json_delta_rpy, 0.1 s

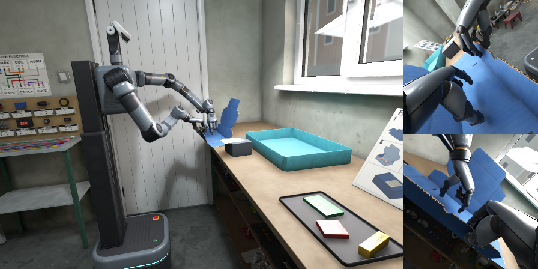R 520 110 855, 28 1 -96, 96 7 28, 6, tips 16 34 124, 24 55 125, 6 59 125, -13 40 67. L 614 203 831, 6 -3 -100, -1 100 -3, 49, tips 17 -2 124, 28 -90 125, 6 -44 75, -13 -40 67. Base. Camera 275 -1329 1192, 16 96 -23, 98 -18 -6

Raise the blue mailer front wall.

{"right": {"grip": 0.00, "thumb": {"thumb_x": 0.0, "thumb_y": 1.0, "thumb_z": 0.0}, "middle": {"middle_x": 0.0, "middle_y": -1.4, "middle_z": 0.0}}}
